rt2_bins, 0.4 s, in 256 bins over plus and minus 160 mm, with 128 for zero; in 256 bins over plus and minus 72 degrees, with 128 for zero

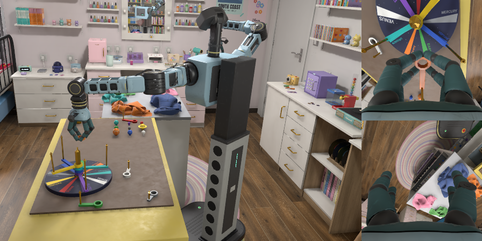R 353 -443 371, 0 0 -100, 0 100 0, 112, tips 19 -66 131, 19 66 131, -19 66 131, -19 -66 131. L 180 702 171, 1 -1 -100, 84 55 0, 0, tips 19 11 129, 19 -6 130, -19 -12 130, -19 16 131. Base. Camera -990 1397 766, 62 -70 -36, -74 -67 5

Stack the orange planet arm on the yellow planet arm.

0 128 128 128 128 128 128 0 128 128 128 128 128 128 128 128 128 128 128 128 100 157 131 128 128 100 255 128 128 128 128 128 128 128 128 128 128 128 128 128 128 128
